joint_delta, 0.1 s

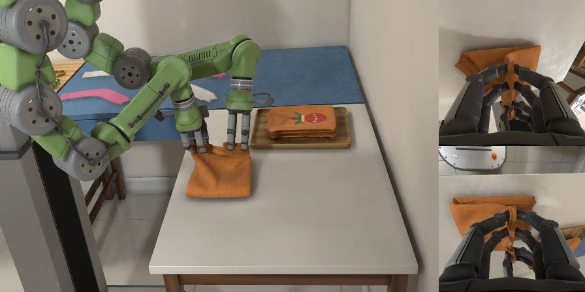R joints -50 -16 32 100 139 127 96, 315 110 873, 10 24 -97, -2 97 23, 2, tips 18 -6 147, 18 12 146, -18 8 147, -18 -11 147. L joints 2 -28 69 60 153 136 -137, 423 112 873, -10 -40 -91, 2 -92 40, 2, tips 18 7 147, 18 -11 146, -18 -9 147, -18 9 148. Torso joints 742. Base. Camera 569 -1146 1562, -14 87 -48, 99 10 -9

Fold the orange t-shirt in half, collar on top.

R486523466481529447543498t500524486i500467481m500466478r500536478 L520508476493513474490498t500475485i500533481m500536477r500463476 B500500500
